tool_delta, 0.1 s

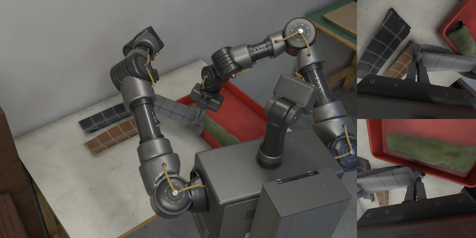R 115 1095 1168, -18 98 8, 88 20 -43, 4. L -83 1095 1265, 17 98 -8, 88 -19 -43, 6. Base. Camera 1212, 2 69 72, 100 -3 0

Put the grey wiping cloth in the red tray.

R500501500499500500501 L499498500501500499501 B500500497
